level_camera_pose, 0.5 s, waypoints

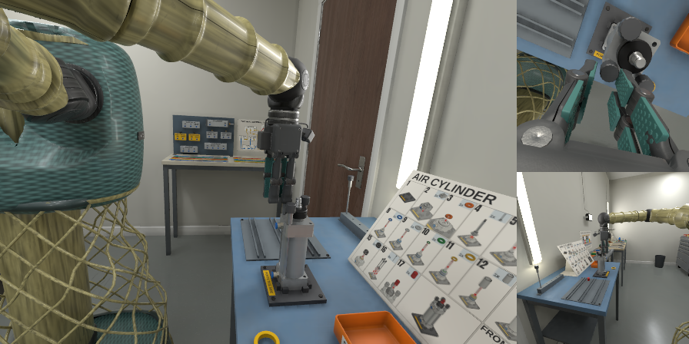R 51 156 494, 0 100 0, 26 0 -96, 26. Base. Camera 376, 1 22 97, 100 -6 0
R513539373500600500526500404026 B500500500

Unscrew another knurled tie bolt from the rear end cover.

R514539378500600500434500425026
